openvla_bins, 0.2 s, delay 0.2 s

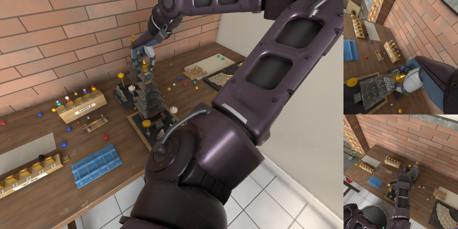R -84 -150 487, 1 66 75, -94 -25 23, 20, tips 13 23 104, 20 55 106, 6 55 105, -8 33 52, -18 33 47. Base. Head -75 49. Camera 1328, 0 -66 -75

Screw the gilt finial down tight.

127 128 129 129 162 169 13 128 128 128 128 128 128 128 128 128 128 128 127 128 128 128 128 128 128 128 128
